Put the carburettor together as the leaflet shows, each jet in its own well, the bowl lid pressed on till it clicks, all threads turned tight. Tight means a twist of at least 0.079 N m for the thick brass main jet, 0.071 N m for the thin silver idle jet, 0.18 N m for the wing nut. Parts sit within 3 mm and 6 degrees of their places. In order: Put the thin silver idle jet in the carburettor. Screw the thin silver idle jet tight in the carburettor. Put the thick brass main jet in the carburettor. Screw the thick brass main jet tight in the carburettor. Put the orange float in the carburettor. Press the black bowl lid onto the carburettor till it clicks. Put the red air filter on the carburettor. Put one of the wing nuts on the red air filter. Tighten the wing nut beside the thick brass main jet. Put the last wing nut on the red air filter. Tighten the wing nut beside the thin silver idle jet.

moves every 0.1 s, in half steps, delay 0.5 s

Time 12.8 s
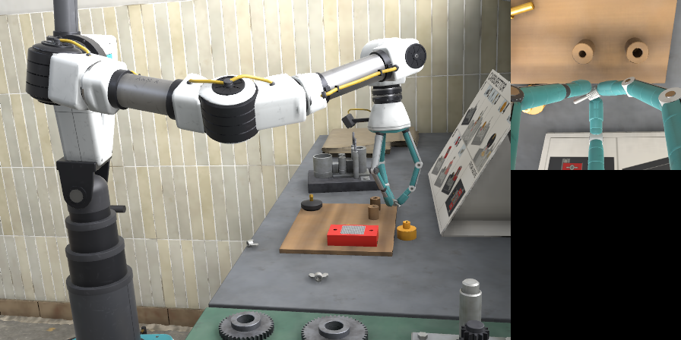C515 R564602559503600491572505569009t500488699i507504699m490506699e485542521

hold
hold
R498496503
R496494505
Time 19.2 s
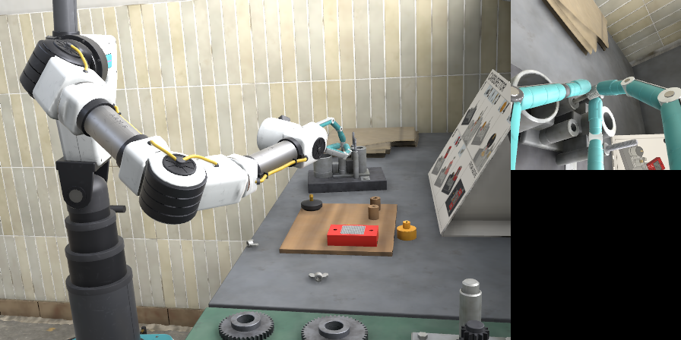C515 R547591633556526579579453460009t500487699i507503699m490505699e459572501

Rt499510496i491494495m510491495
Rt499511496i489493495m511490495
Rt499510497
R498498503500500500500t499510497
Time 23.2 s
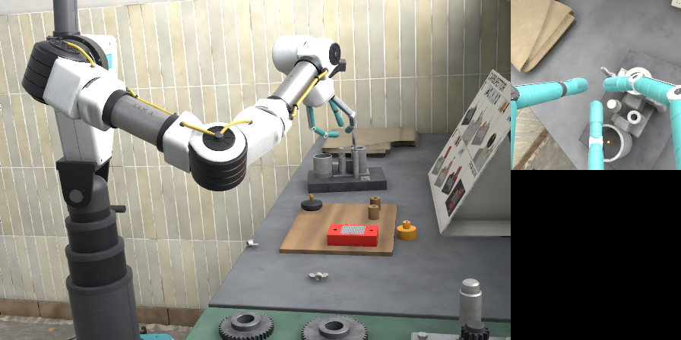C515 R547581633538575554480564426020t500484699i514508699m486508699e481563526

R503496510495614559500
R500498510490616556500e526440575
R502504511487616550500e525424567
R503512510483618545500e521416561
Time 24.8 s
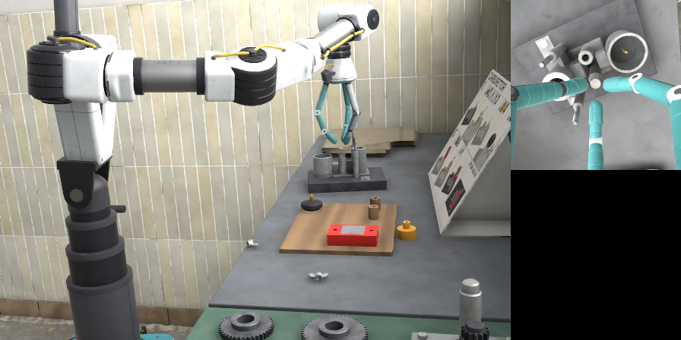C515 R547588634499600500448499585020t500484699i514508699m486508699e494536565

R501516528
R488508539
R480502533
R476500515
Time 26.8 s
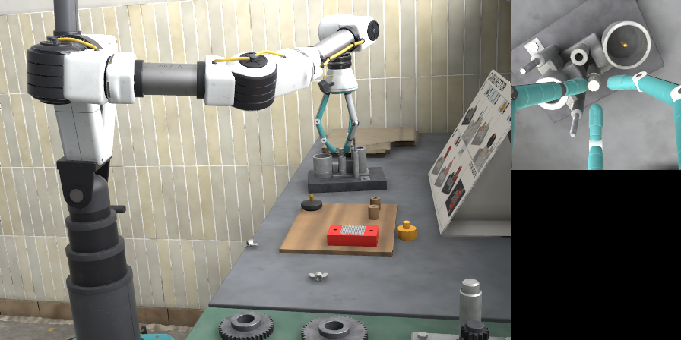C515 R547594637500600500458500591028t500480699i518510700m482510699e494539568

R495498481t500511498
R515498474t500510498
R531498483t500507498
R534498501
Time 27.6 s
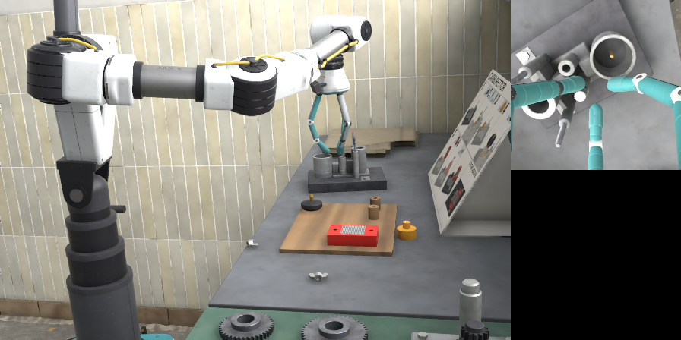C515 R544594634500600500458500591026t500483699i516511699m482510699e494540563

R476498502
R472500494t500505499
R470500493t500507499
R473498492t500510498
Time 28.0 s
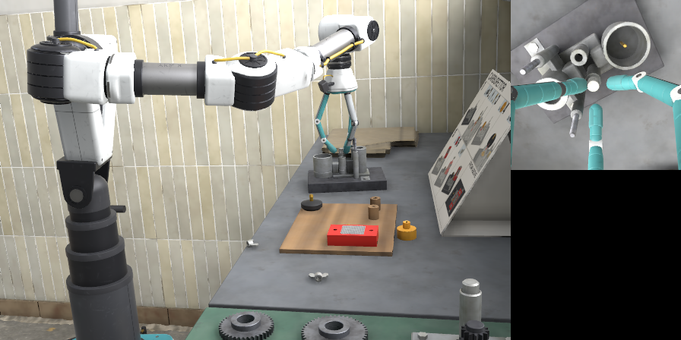C515 R547594637500600500458500591028t500479700i517510700m482510699e494538568

R493498482t500511498
R515498474t500511498
R532498481
R534498501
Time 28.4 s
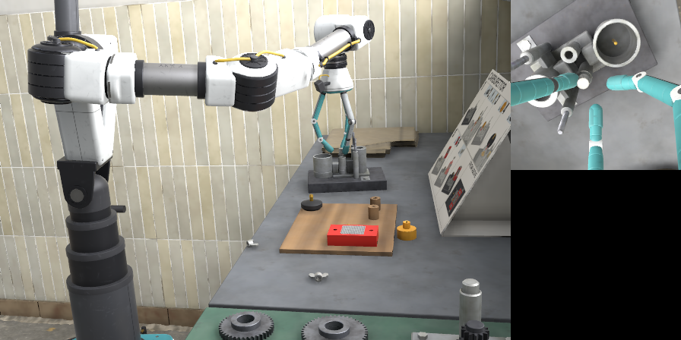C515 R545594637501600500458501591033t500472701i517510700m482510699e494540565

R518498526t500499500
R497498540t500496501
R483498532t500495501
R478498516
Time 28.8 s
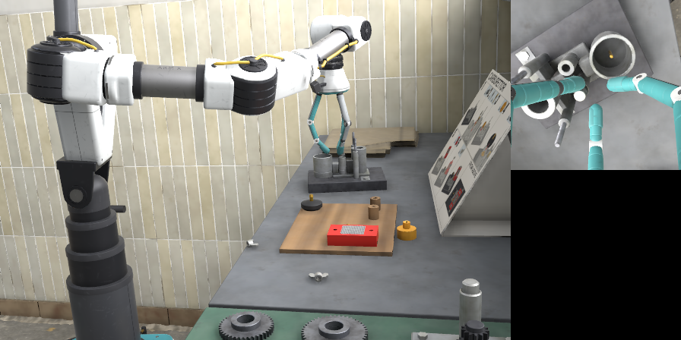C515 R544594634500600500458500591025t500483699i516511699m482510699e494540563

R476500502t500502499
R474500495t500505499
R470500493t500507498
R474498491t500510498
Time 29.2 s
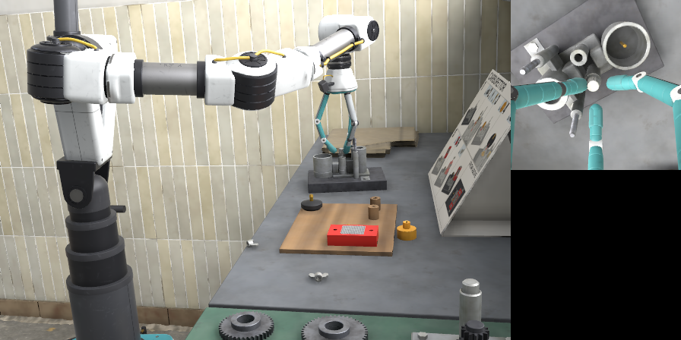C515 R548594636500600500458500591027t500481699i517510700m482510699e494538567

R493498482t500511497
R512498471t500511498
R518498473
hold
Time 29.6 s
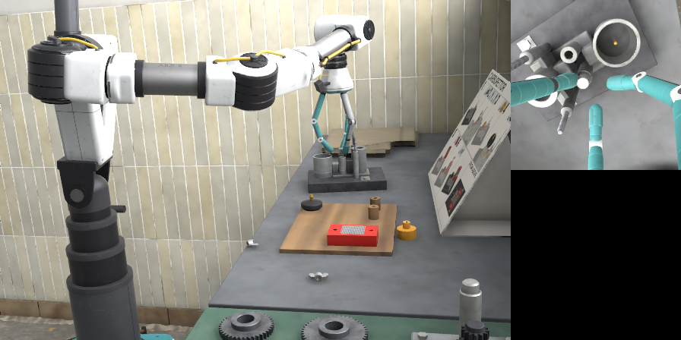C515 R546594637501600500458501591033t500472701i517510700m482510699e494539566

Rt500498500i502499500
Rt500495501
hold
hold
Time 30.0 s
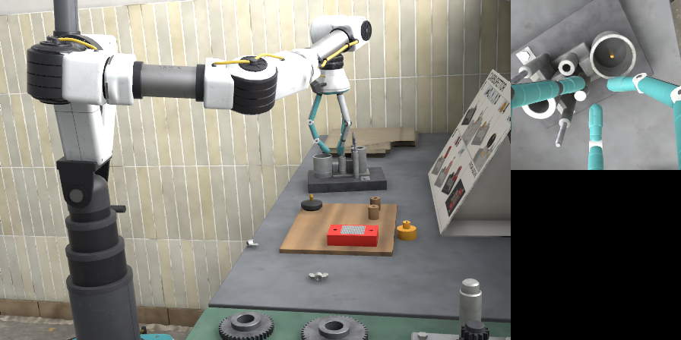C515 R544594634500600500458500591025t500483699i516511699m482510699e494540562

hold
hold
R497500500i501501500
hold
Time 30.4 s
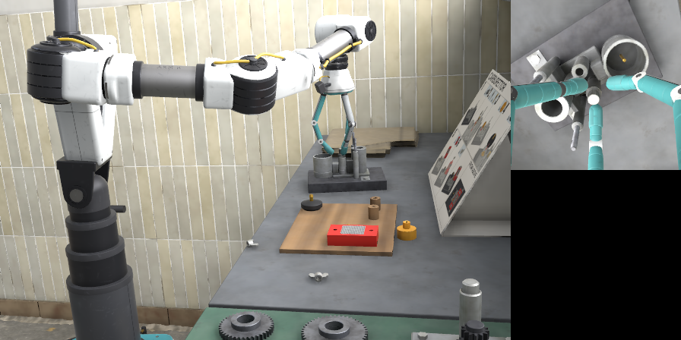C515 R546594632500600500458500591027t500481699i518510699m482510699e494540561

Ri501501501
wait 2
R512500511
R520500523
R512498537
R496496545
R483496532i500500499
R478498516
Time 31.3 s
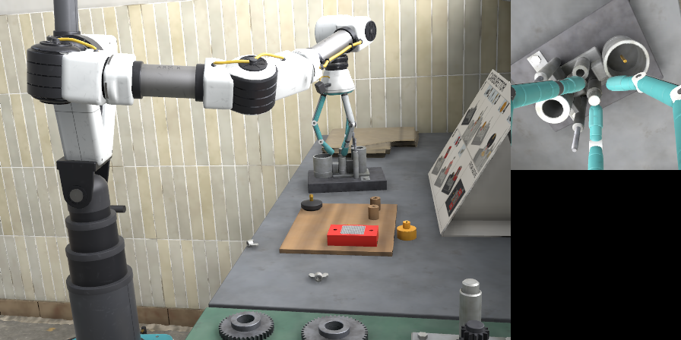C515 R546595632500600500458500591028t500480699i517510700m482510699e494540562

R476498502500500500500
R472498497t500506499
R469498494t500508498e499518484
R475498493t500510498
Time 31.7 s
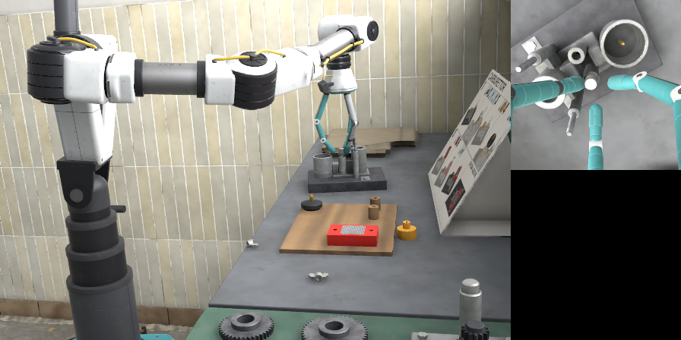C515 R547595638500600500458500591031t500477700i518511700m482510699e494538568

R493498482t500512497
R516498472t500511497
R532498481t500507498
R534498501i502496501
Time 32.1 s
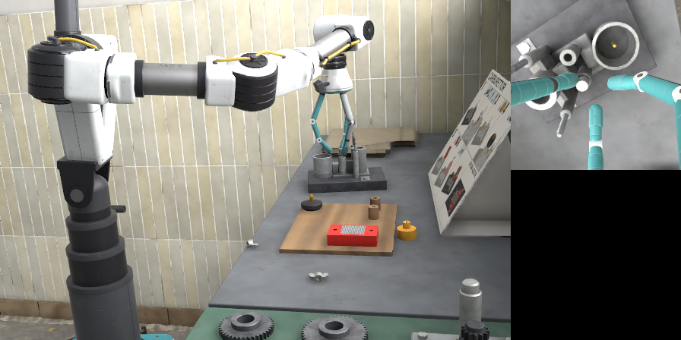C515 R544594637501600500458501591033t500473701i518511699m482510699e494539565

R519500527t500499501i501498501
R496498542t500496501
R483498532t500495501i499501500
R476498515t500497501
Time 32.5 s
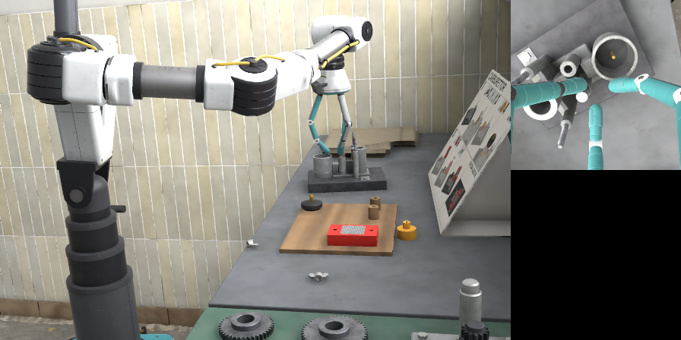C515 R545595634500600500458500591025t500484698i517511699m482510699e494540563

R474498501t500502500
R472500494t500505499
R470500493t500508499
R476500492t500510498
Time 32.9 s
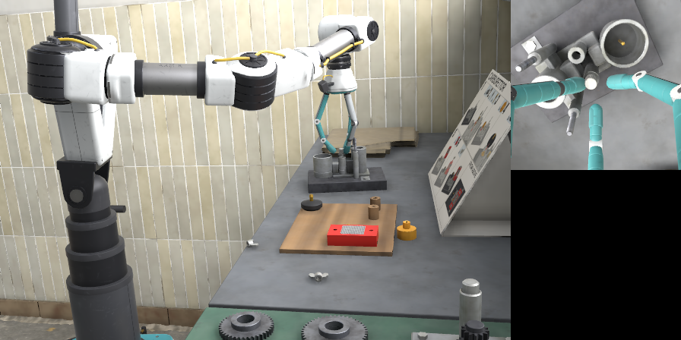C515 R547595638500600500458500591030t500477700i518510700m482510699e494539568

R495498484t500511498
R515498474t500510498
R531498483t500507498i501498500
R534498501
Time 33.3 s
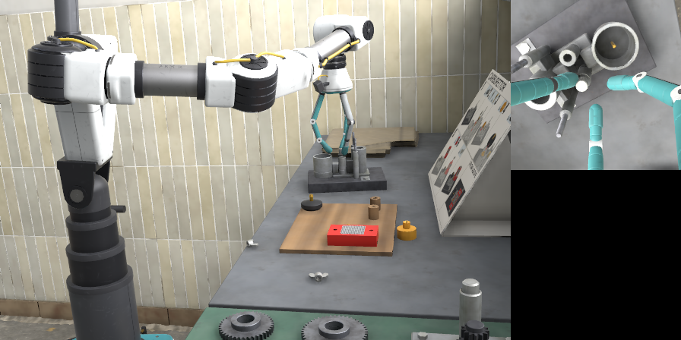C515 R544595637501600500458501591033t500473701i518511700m482510699e494540565

R518498526t500499500i502498500
R497498540t500496501i501500500
R484498531t500495501
R478498516i500501500
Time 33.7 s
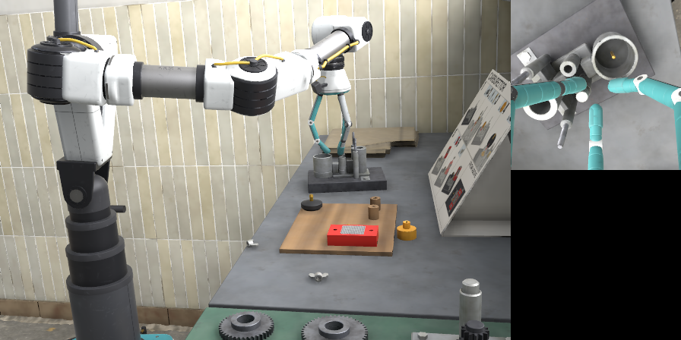C515 R545595634500600500458500591025t500484699i516511699m482510699e494540563

R476498502
R472500497t500505499
R470500493t500508499
R473500492t500510498
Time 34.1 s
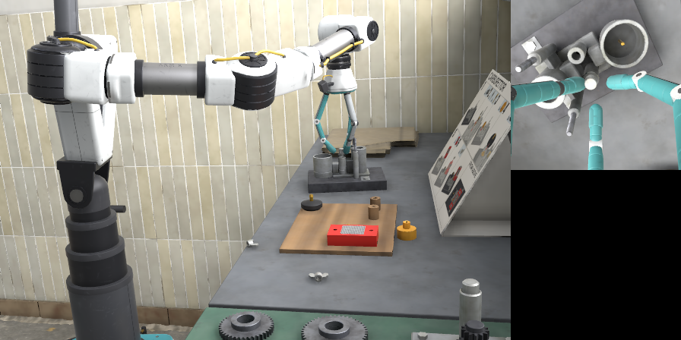C515 R547595637500600500458500591029t500479700i518510700m482510699e494539567

R493498482t500512498
R513498473t500511498
R532498481
R536498500i502496500
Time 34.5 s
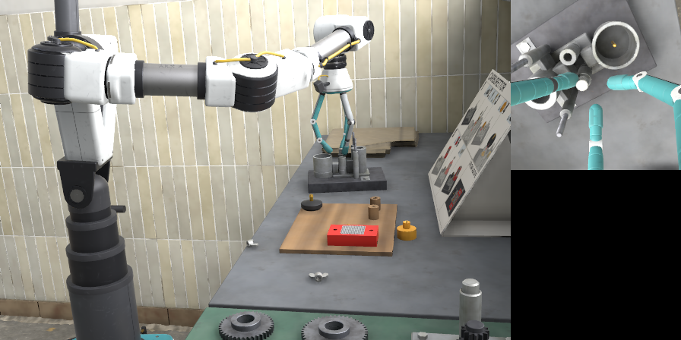C515 R544595637501600500458501591033t500472701i518510700m482510699e494540565

R518500526t500500499
R496498542t500496500
R483498532t500495501
R478498516t500498501
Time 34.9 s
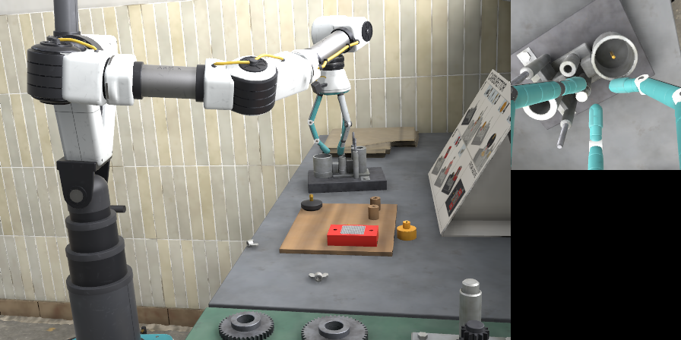C515 R545595634500600500458500591025t500484699i517512699m482510699e494540563

R476498502
R474500495t500505499
R470500493t500508498
R473500492t500510498
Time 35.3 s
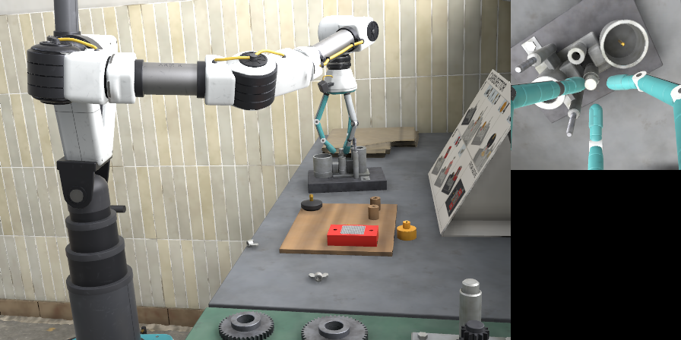C515 R547595638500600500458500591030t500477700i518510699m482510699e494538568

R493498482t500512497
R513498473t500511497
R531498483t500508498
R534498501
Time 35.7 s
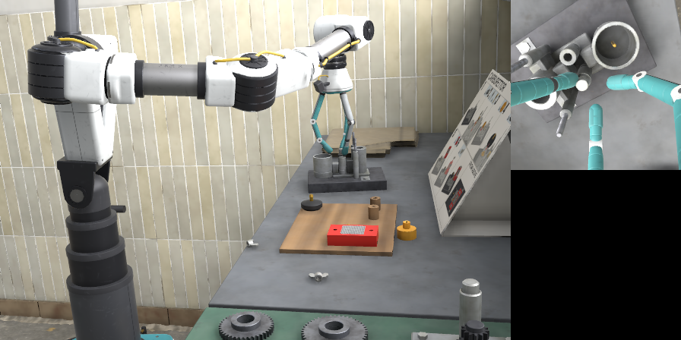C515 R544595637501600500458501591033t500472701i518510699m482510699e494540565

R518500526t500500501
R497498540t500495501
R483498532t500495501
R478498516t500498500
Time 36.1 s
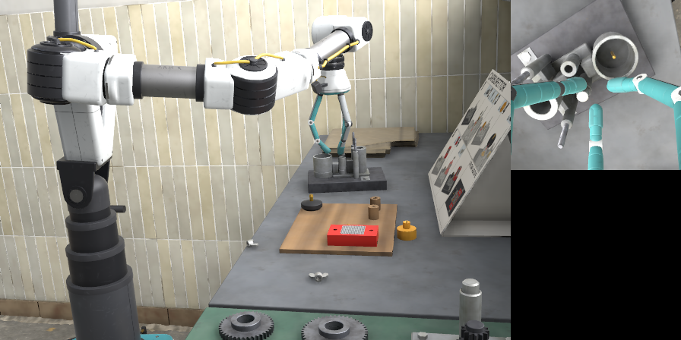C515 R545595634500600500458500591025t500484698i517510699m482510699e494540563

R476498502
R474498495
R470500493t500508498e498520483
R473500492t500510498
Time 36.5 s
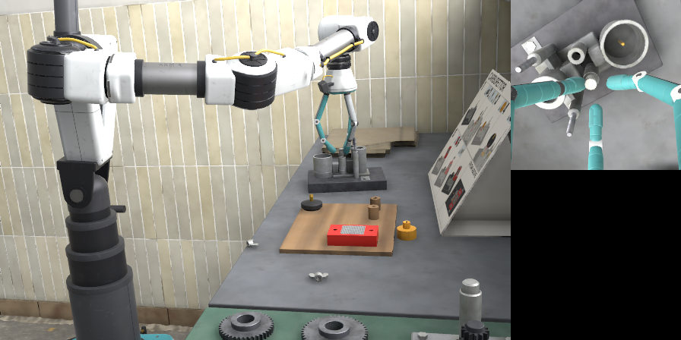C515 R547595638500600500458500591030t500477700i518510699m482510699e494538568

R493500482t500512498
R513498470t500511498
R518498473i501499500
R513498480i502495500
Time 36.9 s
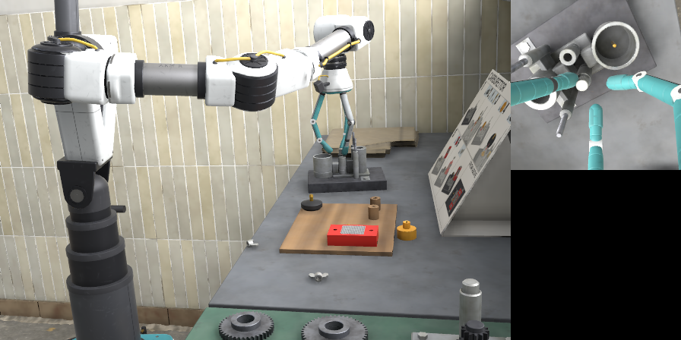C515 R544595637501600500458500591033t500472701i518510699m482510699e494540565

Rt500499500i503496501
Rt500496501i503498501
Rt500495501i504498501
hold
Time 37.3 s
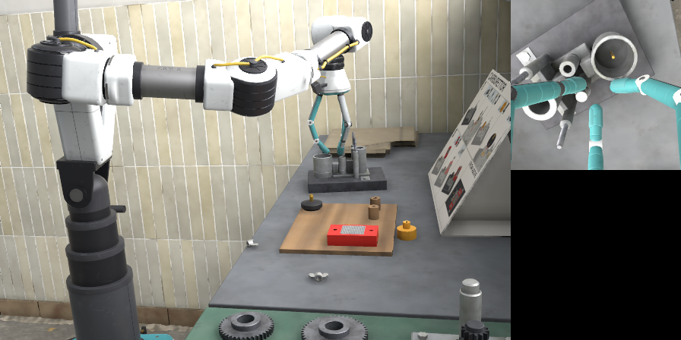C515 R545595634500600500458500591025t500484698i515513699m482510699e494541562

R506498505i505498501
R519498512
R518498526i504500501
R504498541i500501500
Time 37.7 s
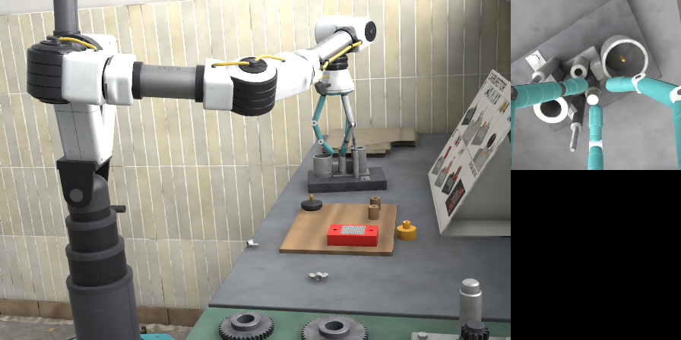C515 R545595632500600500458500591026t500481699i516510699m482510699e494541562

R487498540i498502499
R479498524
R477498507
R474500498
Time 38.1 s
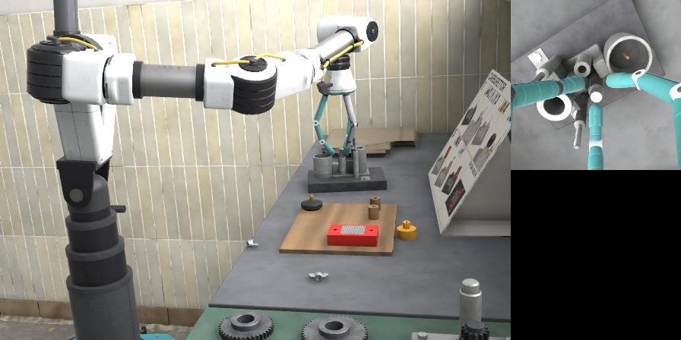C515 R548595633500600500458500591029t500480699i520508700m482510699e494539564

R472500494t500506499
R474498495t500508498
R486498489t500510498
R507498475t500510498
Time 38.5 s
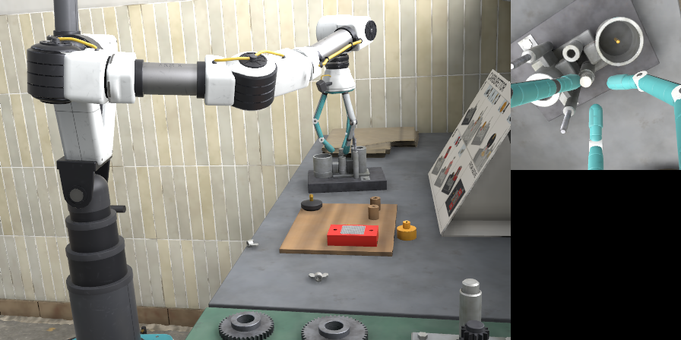C515 R547595638500600500458500591032t500475700i518510699m482510699e494539567

R524498475
R536498490t500505499i502498501
R527498513t500501500
R506498538t500496501
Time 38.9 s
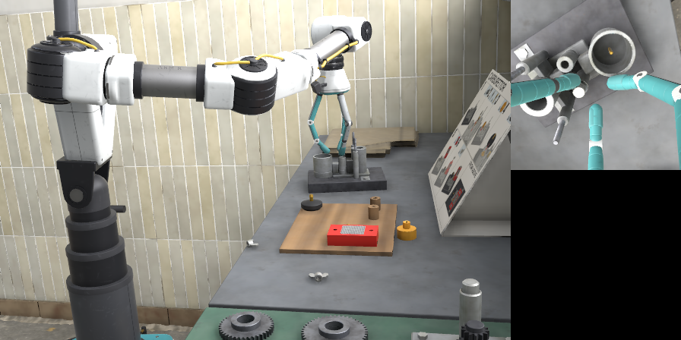C515 R543595636500600500458500591031t500476700i518510699m482510699e494540565

R488498539t500495501
R479498524
R477498507
R474498498
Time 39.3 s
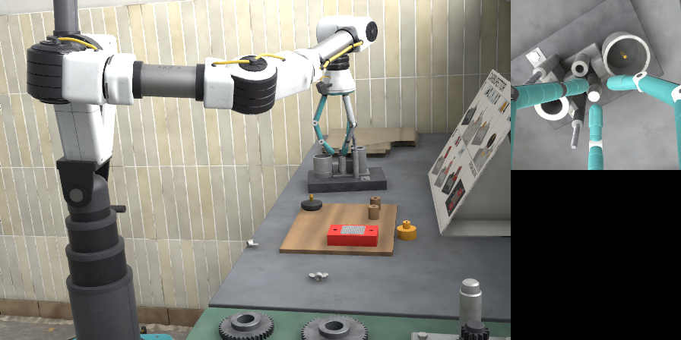C515 R548595634500600500458500591025t500485698i518510699m482510699e494539565

R472498494t500506499
R472498494t500508498
R484498488t500510498
R505498474t500510498
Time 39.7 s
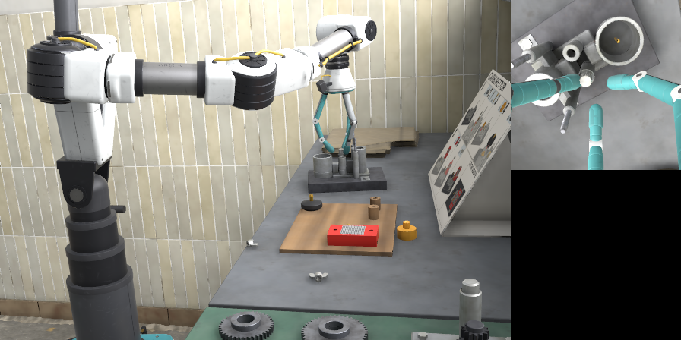C515 R547595638500600500458500591031t500475700i518510700m482510699e494539567

R524498475t500508498i501500500
R536500490
R529500515t500500499i503498501
R506498538t500496501i501500500
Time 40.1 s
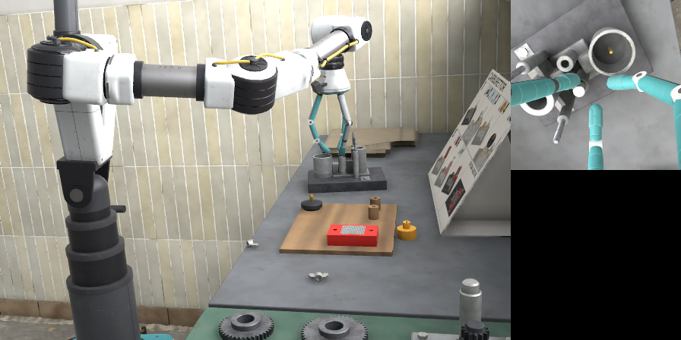C515 R543595636500600500458500591030t500477700i517510699m482510699e494540564

R488498539
R480498523t500497501
R478498506
R474498498
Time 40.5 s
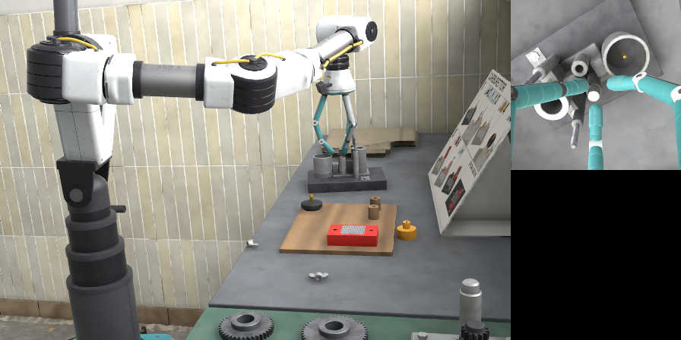C515 R548595634500600500458500591025t500484698i518510700m482510699e494539565

R472498494t500505499
R472498494t500508499
R484498488t500510498
R504498475t500510498
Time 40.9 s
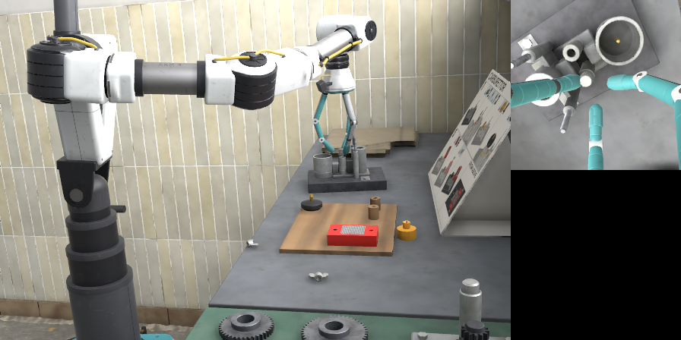C515 R547595638500600500458500591031t500476700i518510699m482510699e494538568

R524498475t500508498
R534500491
R527500513t500501500i502498501
R506498538t500496501
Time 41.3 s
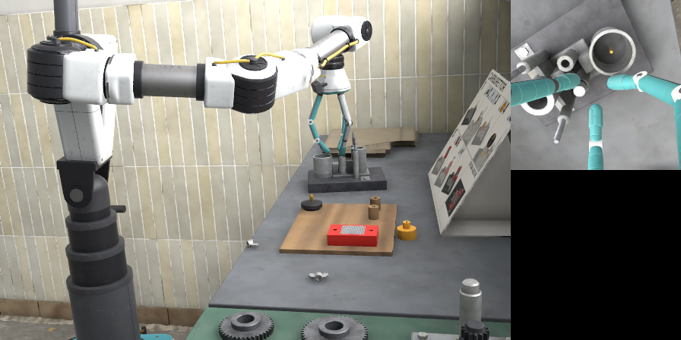C515 R543595636500600500458500591030t500477700i518511699m482510699e494540564

R488498539
R480498523t500496501i499500500
R478498506
R475498496t500504499
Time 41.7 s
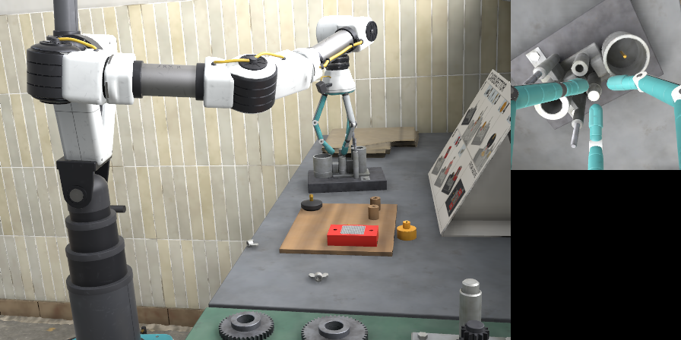C515 R548595634500600500458500591025t500484698i518510699m482510699e494539565

R472500494t500506499
R472500494t500508498
R484500488t500510498
R505498474t500510498
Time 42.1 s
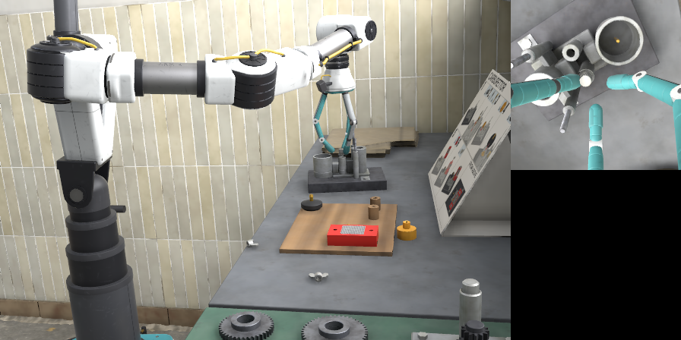C515 R547595638500600500458500591031t500475701i518510700m482510699e494538567

R516498469t500508498i501500500
R515498477i503499500
Rt500499500i504498500
Rt500496501
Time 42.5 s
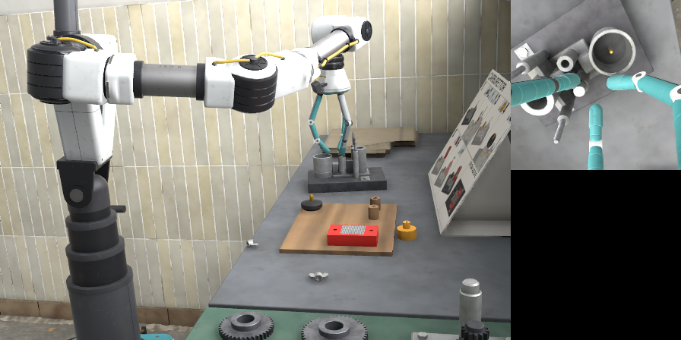C515 R543595636500600500458500591030t500477700i517510700m482510699e494540564

Rt500496501i504499501
Ri503500501
R499498502500492500500t500499500e501506506
R502498504500458500500i503501501
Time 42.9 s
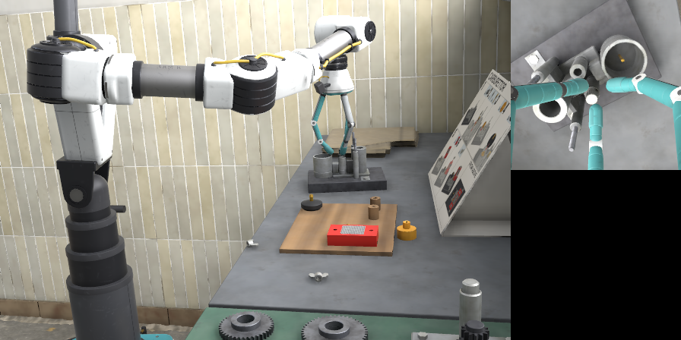C515 R546595632500600500458500591024t500484698i516510699m482510699e494540561

R504500508498416499500
R504498508498384499500
R502498507498370499500i502501501
R499498504500364500500
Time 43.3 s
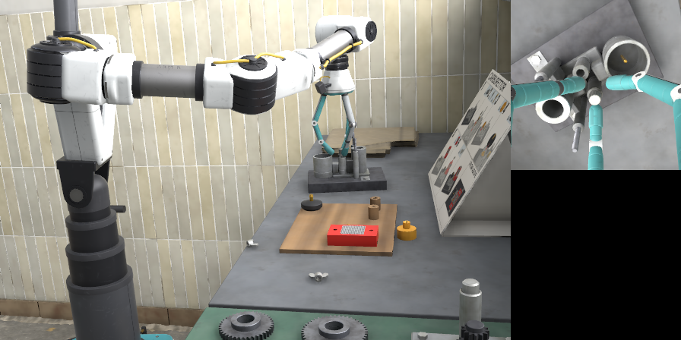C515 R546595632500600500457500590027t500480699i518509699m482510699e494540561

R503500502500370500500t500497501i500501500
R502500501500404500500t500495501i498500499
Rt500494502
hold
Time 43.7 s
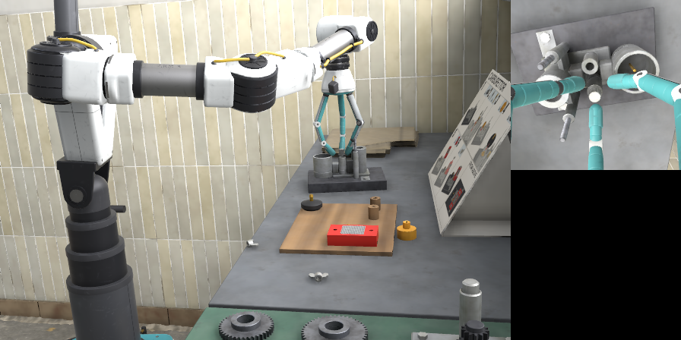C515 R546594633500600500417500556027t500482698i519510700m482510699e494538562

R500498500500492500500
Rt500497501
hold
hold
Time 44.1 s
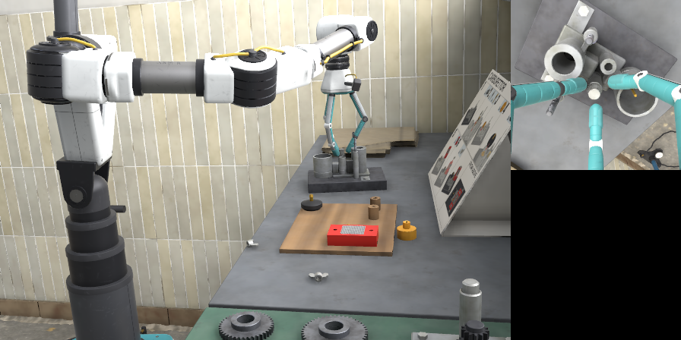C515 R547595633500600500400500502028t500481699i518510699m482510699e494537562

Rt500504500i496498500m504498500
Rt500505500
Ri496498500m504498500
Rt500504499i496497499m504497499
